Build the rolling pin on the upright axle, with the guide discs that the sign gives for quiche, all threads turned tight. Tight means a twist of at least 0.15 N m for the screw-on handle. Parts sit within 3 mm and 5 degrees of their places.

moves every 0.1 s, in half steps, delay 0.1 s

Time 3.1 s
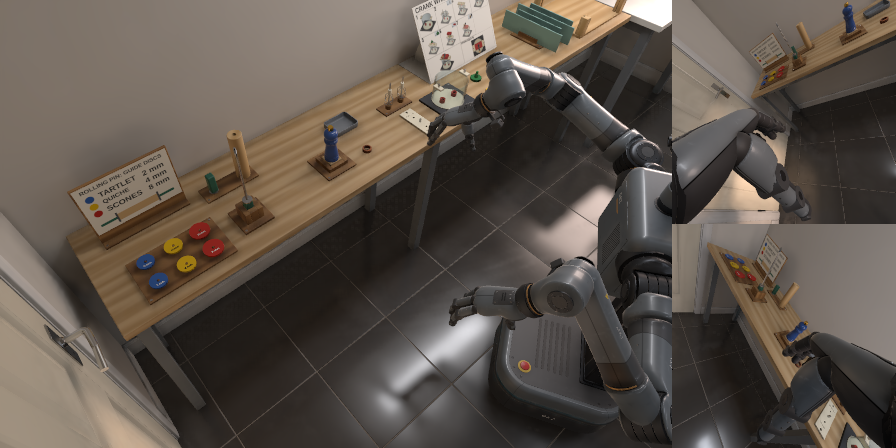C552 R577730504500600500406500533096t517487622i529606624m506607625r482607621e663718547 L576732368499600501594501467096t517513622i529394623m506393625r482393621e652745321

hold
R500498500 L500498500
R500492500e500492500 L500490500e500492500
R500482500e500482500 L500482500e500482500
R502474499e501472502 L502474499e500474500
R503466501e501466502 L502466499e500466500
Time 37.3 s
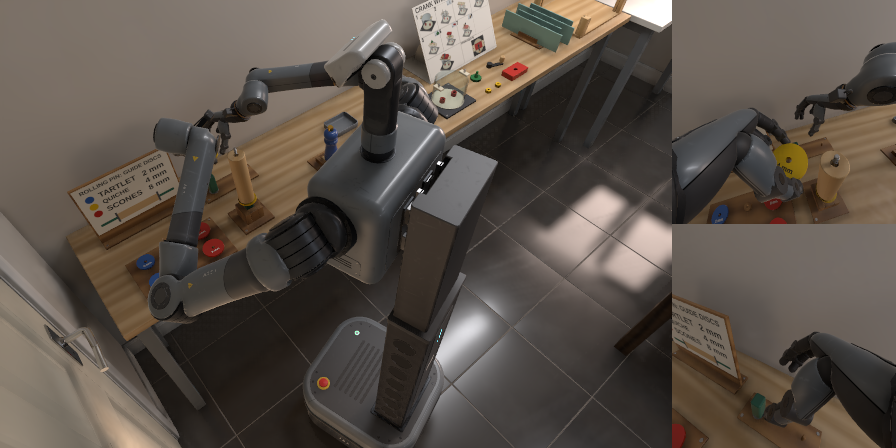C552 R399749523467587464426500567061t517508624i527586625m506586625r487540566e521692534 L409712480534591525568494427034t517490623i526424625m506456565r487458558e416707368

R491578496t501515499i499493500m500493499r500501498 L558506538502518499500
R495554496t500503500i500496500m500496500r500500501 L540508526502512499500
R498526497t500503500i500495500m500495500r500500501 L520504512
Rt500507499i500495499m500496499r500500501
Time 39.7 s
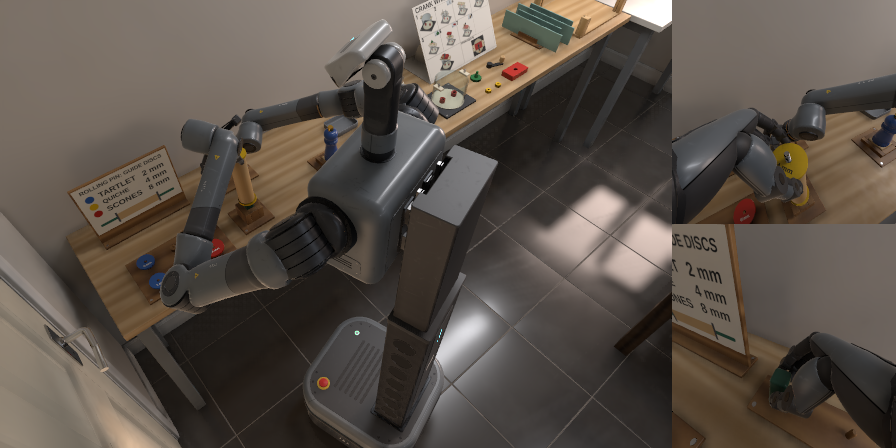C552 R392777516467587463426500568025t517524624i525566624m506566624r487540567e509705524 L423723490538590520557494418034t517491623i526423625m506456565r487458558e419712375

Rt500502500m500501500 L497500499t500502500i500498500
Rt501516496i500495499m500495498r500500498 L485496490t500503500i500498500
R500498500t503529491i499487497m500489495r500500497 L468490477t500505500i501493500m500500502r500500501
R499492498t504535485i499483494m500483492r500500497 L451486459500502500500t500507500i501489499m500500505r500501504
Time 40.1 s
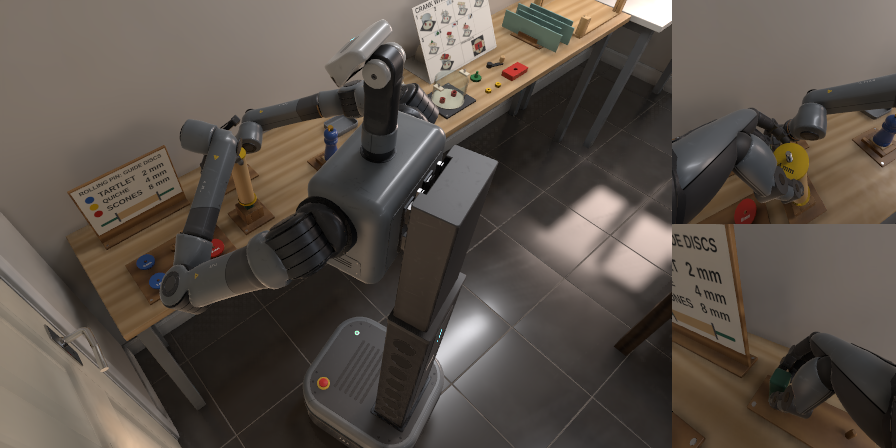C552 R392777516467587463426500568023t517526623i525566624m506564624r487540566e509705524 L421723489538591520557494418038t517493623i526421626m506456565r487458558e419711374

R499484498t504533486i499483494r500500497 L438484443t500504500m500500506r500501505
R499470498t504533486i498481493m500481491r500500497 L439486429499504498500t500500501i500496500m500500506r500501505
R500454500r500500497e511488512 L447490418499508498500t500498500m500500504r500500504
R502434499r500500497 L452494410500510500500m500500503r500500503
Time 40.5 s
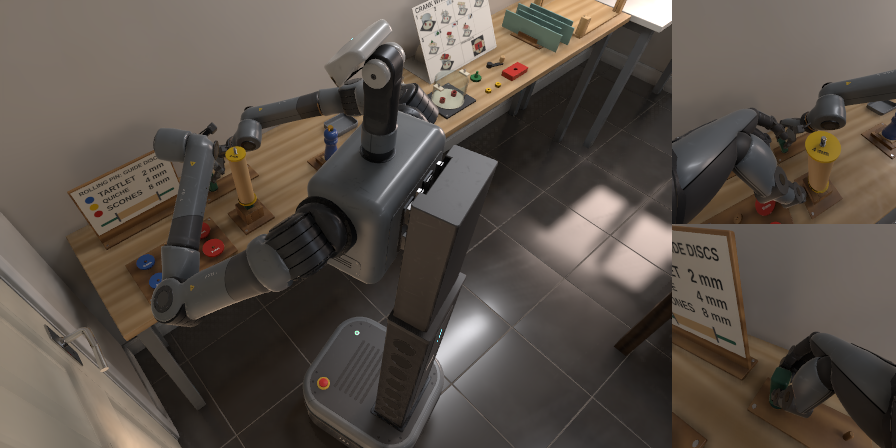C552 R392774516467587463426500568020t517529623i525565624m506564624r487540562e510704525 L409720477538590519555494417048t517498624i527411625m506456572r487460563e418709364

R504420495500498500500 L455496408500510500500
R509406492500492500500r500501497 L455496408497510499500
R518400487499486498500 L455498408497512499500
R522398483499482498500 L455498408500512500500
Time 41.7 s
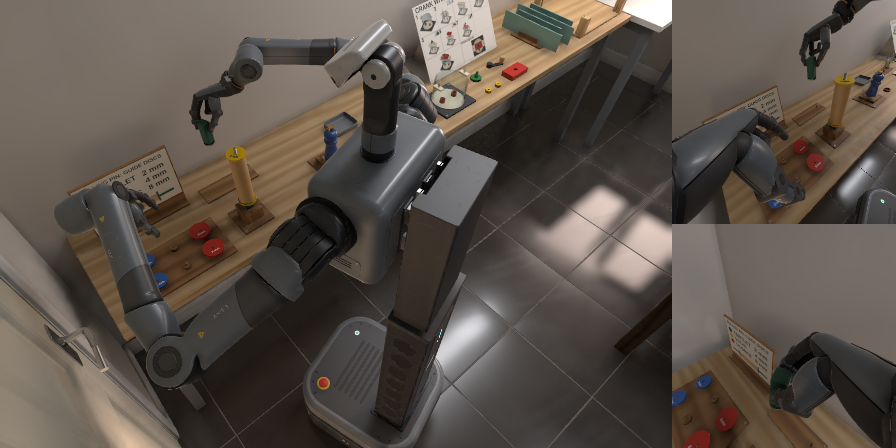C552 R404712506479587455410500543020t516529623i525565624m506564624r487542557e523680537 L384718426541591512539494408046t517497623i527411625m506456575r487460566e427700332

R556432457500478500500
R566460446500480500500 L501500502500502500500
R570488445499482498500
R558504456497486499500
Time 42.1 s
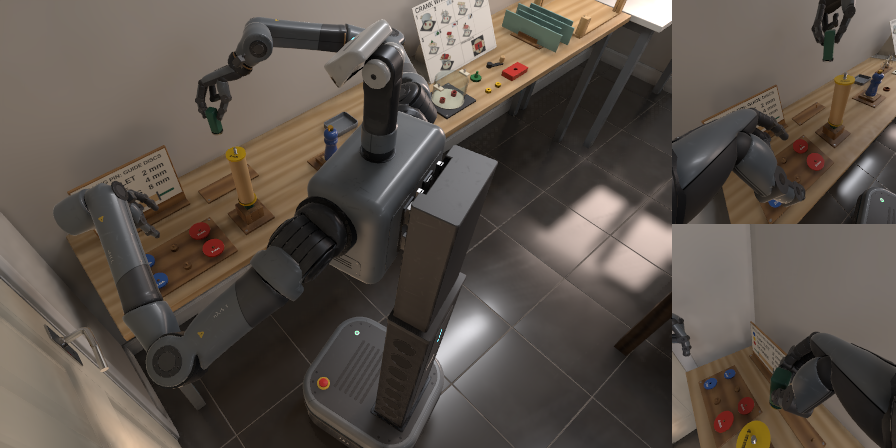C552 R416698497486587453404500528020t516529623i525565624m506564624r487542557e530675539 L384718426541591511538494408046t517497623i527411625m506456575r487460566e427700332

R539510471498492501500
R521508484 L500500500
R506502494499498498500
hold
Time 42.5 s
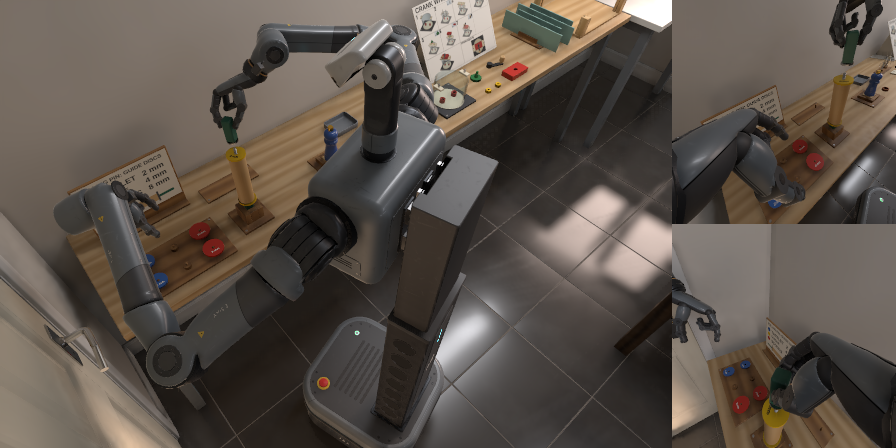C552 R426699490489587452402500522020t516529623i525565624m506564624r487542557e536674539 L384718426541591511538494408046t517497623i527411625m506456575r487460566e427700332

hold
hold
R500500500
R500502500
R500506500
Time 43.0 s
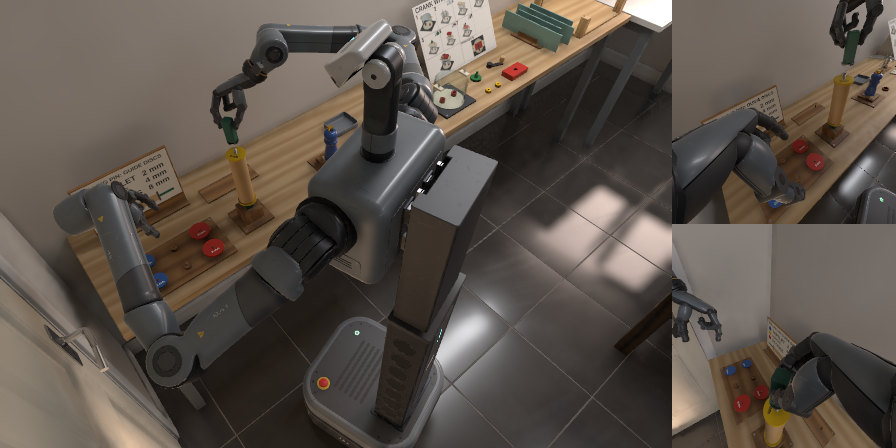C552 R425699490490587451402501521020t516529623i525565624m506564624r487542557e536675539 L384718426541591511538494408046t517497623i527411625m506456575r487460566e427700332

R501510502498500501500
R501512502499500503500
R501510502
R499510503
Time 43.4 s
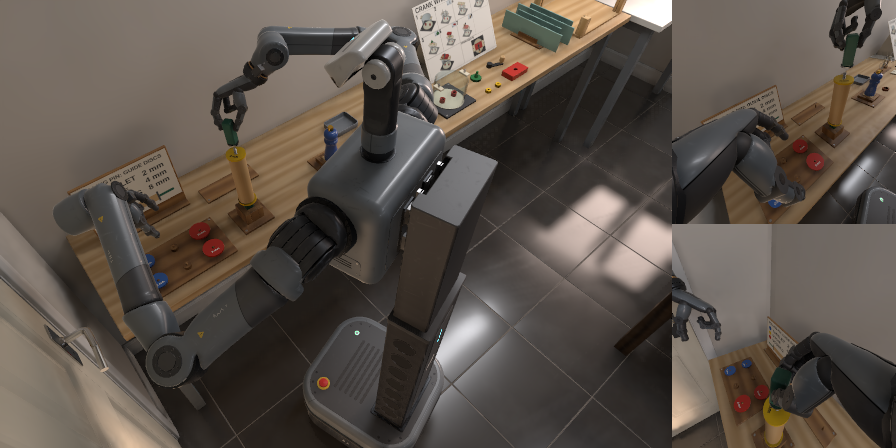C552 R425701490489586451402500521020t516529623i525565624m506564624r487542557e537676539 L384718426541591511538494408046t517497623i527411625m506456575r487460566e427700332

R499510503498500501500
R501512502
R501512502
R500510500
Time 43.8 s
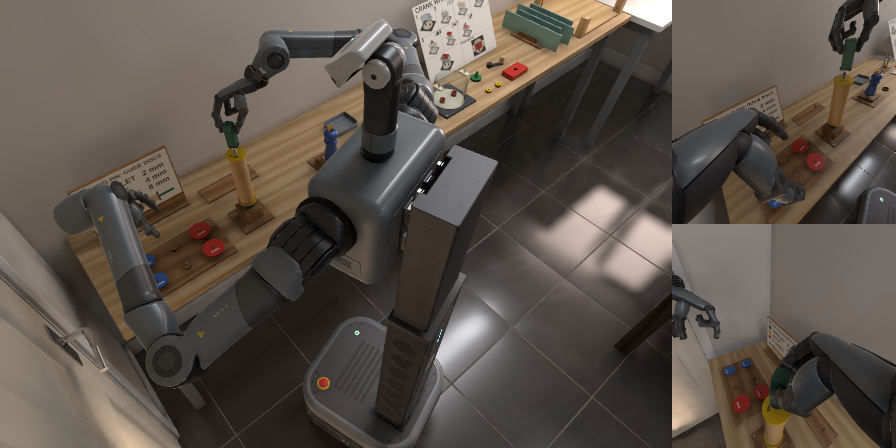C552 R425703490489586450402499521020t516529623i525565624m506564624r487542557e538677539 L384718426541591511538494408046t517497623i527411625m506456575r487460566e427700332

R500510500
R500510500
R500510500
R500510500
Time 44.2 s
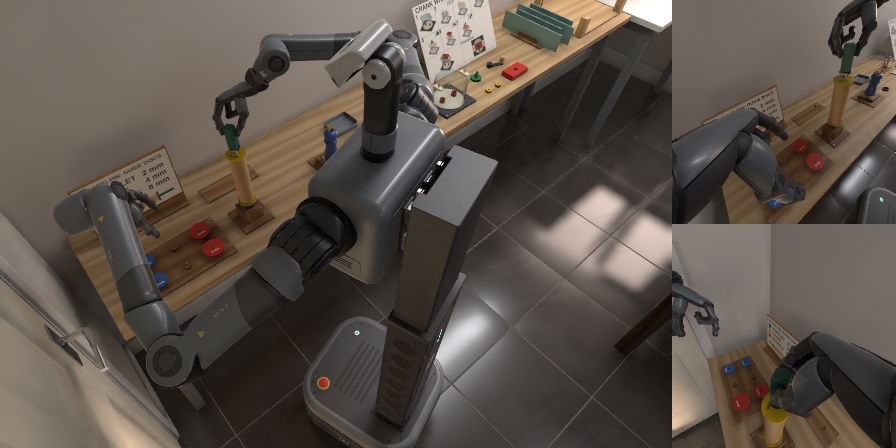C552 R425706491489586450402499521020t516529623i525565624m506564624r487542557e538678539 L384718426541591511538494408046t517497623i527411625m506456575r487460566e427700332

R502512499
R502512499
R500510500
R500510500
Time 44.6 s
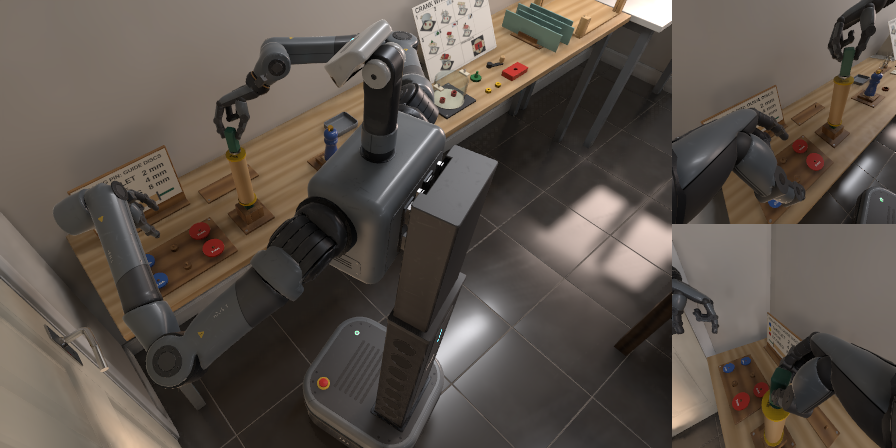C552 R425708490489586450402499521020t516529623i525565624m506564624r487542557e538679539 L384718426541591511538494408046t517497623i527411625m506456575r487460566e427700332

R500508500
R500500500t506533487m500481491r500501500
R500500500500500500500
R498500501
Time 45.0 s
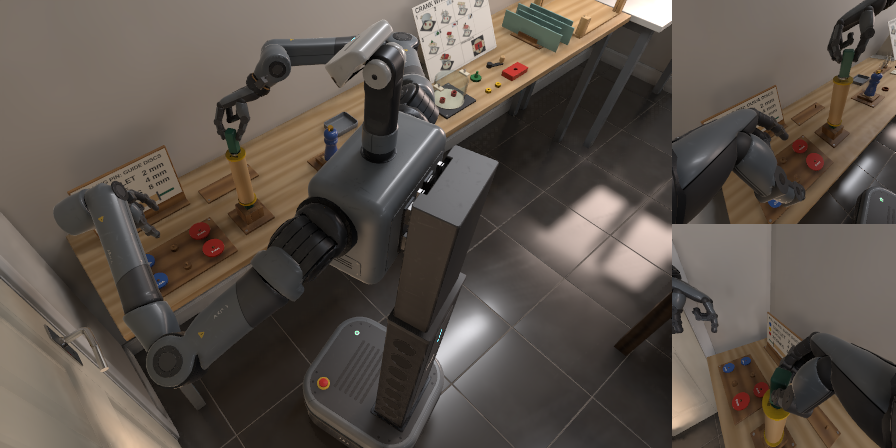C552 R425709490488586450402499521020t516528623i525565624m506564624r486542557e538679539 L384718426541591511538494408046t517497623i527411625m506456575r487460566e427700332

hold
hold
hold
R502500499500510500500
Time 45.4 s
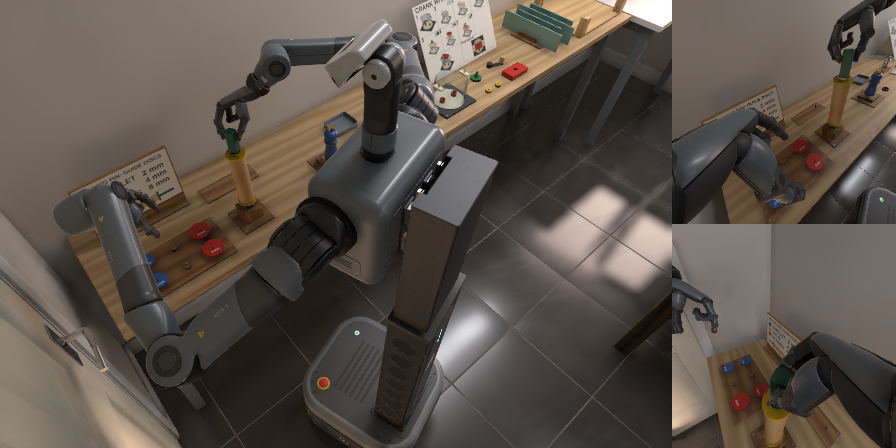C552 R425709490488586450402499521020t517528623i525565624m506563624r486543557e538679539 L384718426541591511538494408046t517497623i527411625m506456575r487460566e427700332

R503500501500520500500t504532487i499483494m500483492
R504500500500530500500t504530488i499484494m500484492
R503500498500534500500t504529489i499485495m500484493
R503500498500536500500t504528490
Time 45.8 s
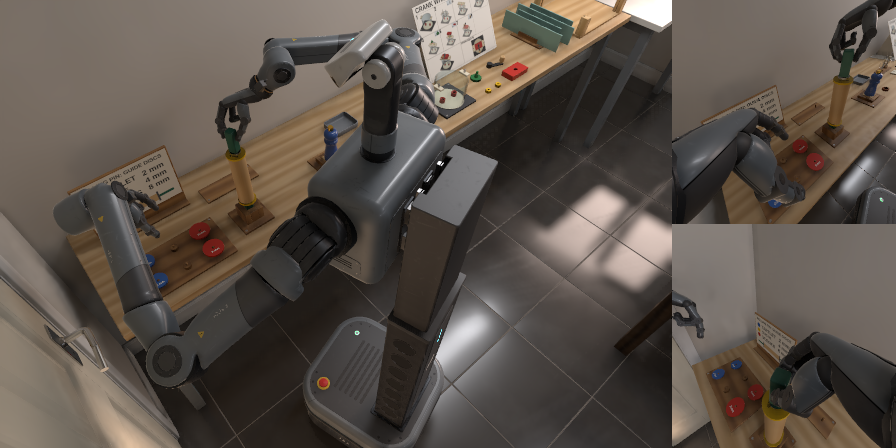C552 R426709490480586453407499537020t517528623i525565624m506563624r486543557e540676539 L384718426541591511538494408046t517497623i527411625m506456575r487460566e427700332

R503500498500538500500m500485493
R503500498500538500500t503527490i499486495
R503500498500536500500
R503500498500536500500t503527491
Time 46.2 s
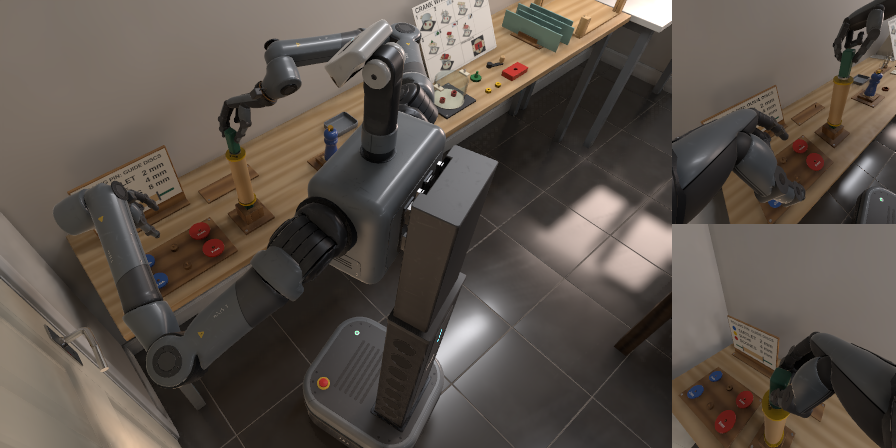C552 R426709490467586461421498562020t517528623i525565624m506563624r486543557e539673540 L384718426541591511538494408046t517497623i527411625m506456575r487460566e427700332

R503500498500538500500
R502500496500538500500
R501500497500536500500
R502500496499536498500
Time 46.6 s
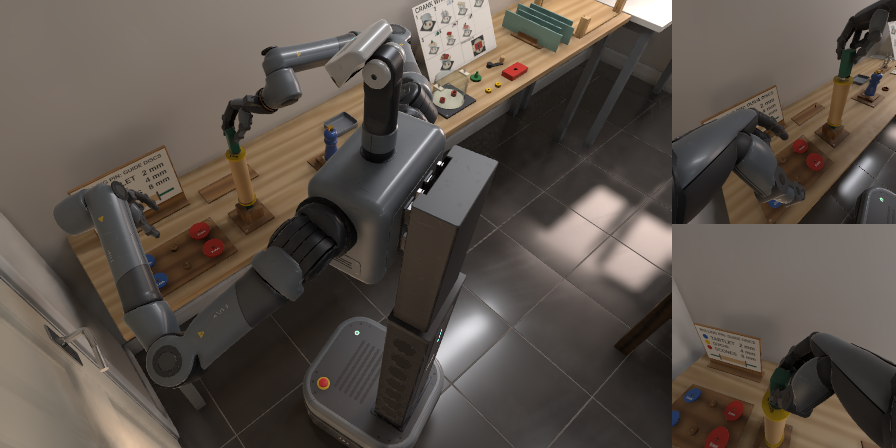C552 R426709490457586471442498581020t517527623i525565624m506563624r486543557e533674539 L384718426541591511538494408046t517497623i527411625m506456575r487460566e427700332

R502500496499536498500
R502500496500538500500
R501500497500538500500
R500500496502536499500
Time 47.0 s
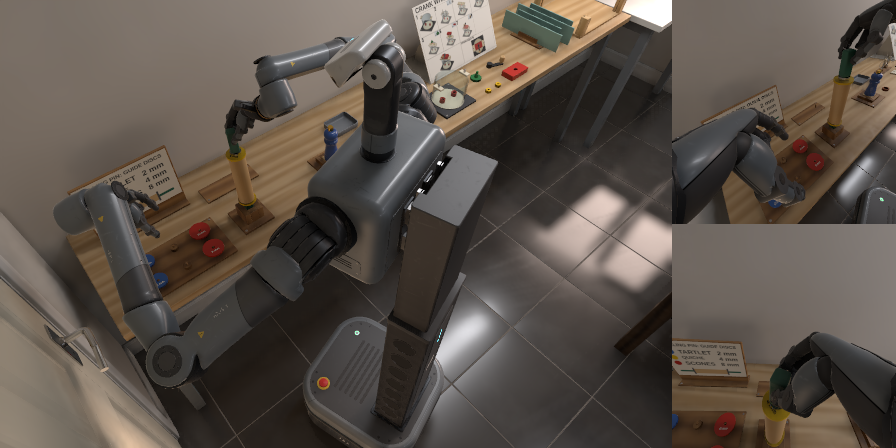C552 R426709490451586483466499594020t517527623i525564624m506563624r486543557e522675538 L384718426541591511538494408046t517497623i527411625m506456575r487460566e427700332

R502500495502536499500e442496482
R502500495500536500500e446476482
R500500496500536500500e447464484
R500500496500530500500e454466484
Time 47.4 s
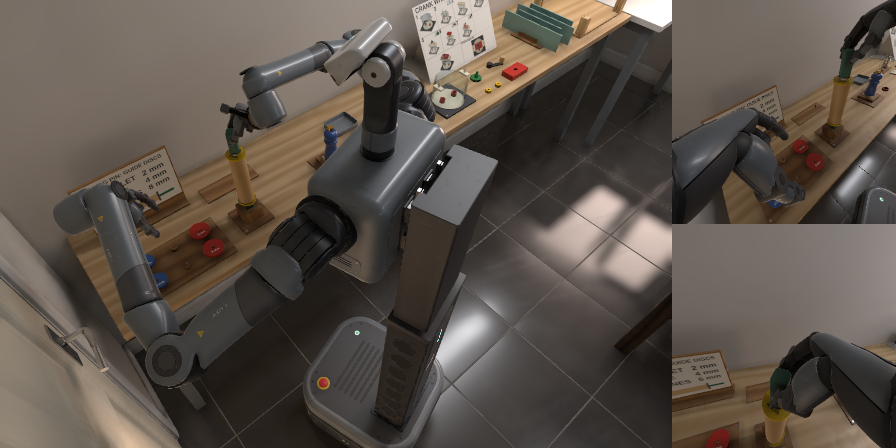C552 R426709489449586497493499600020t517527623i525564624m506563624r486543557e510674534 L384718426541591511538494408046t517497623i527411625m506456575r487460566e427699332

R501500497500522500500t502521494i499490497m500489496e469474485
R500500500500512500500t501507499i500497500m500496499e481474490
R501500502499504498500t500499500i500501500m500501500
R500500500500502491500t500499500i500501500m500501500e490484494
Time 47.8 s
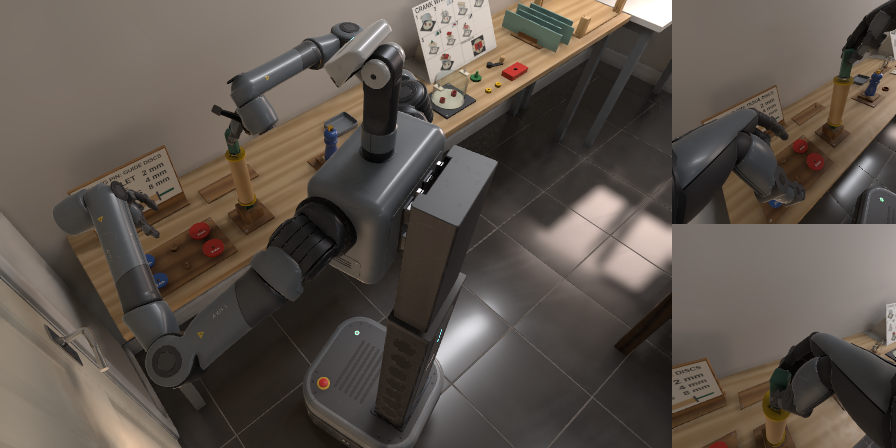C552 R426709489449586505507499600022t517526624i525565624m506564624r486543557e503667531 L384718426541591511538494408046t517497623i527411625m506456575r487460566e427700332

R498500501498502485500t500499500i500502500m500502500e486478492 Le500500500
R494500501496502477500t500499500i500502500m500502500e480472486
R493498499496502468500t500495500i501506500m500506500r500499501e476466482
R493496499495502464500t500491499i501510500m500510500r500499505e474454478
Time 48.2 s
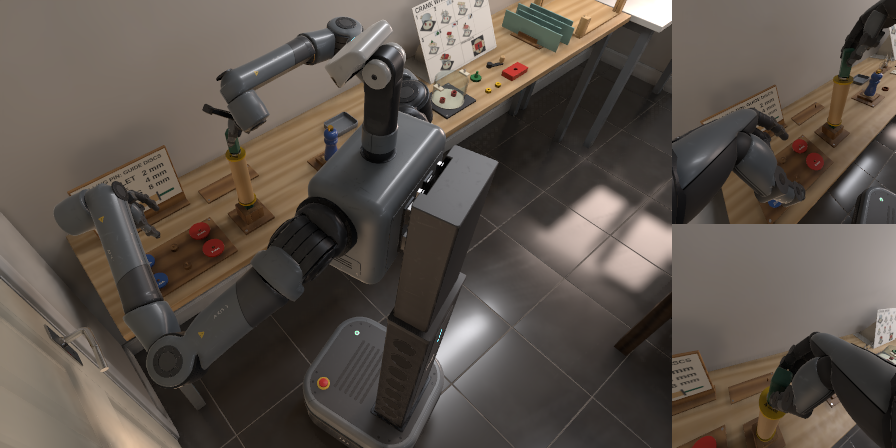C552 R426709490462592504509499600027t517524624i525568624m506566624r486543557e500663529 L384718426541591511538494408046t517497623i527411625m506456575r487460566e427700332

R494498501495504464500t500493500i501507500r500497507e472456475
R494498501494504464500t500497500m500505500r500498507e474460474
R494498501495504466500i500501500m500502500e473470472
R497498502497502474500r500500503e477480476
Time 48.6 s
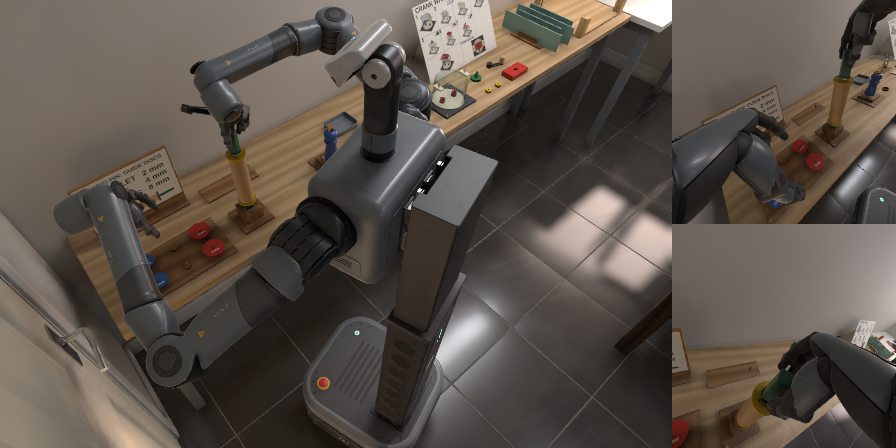C552 R426709490488599501512500599043t516517624i526576624m506576625r487540565e494654523 L384718426541591511538494408046t517497623i527411625m506456575r487460566e427700332

R497500502497498483500e486482483
R498500501500476491500e509464495
R500500500501450497500e530446504
R500498500500426500500
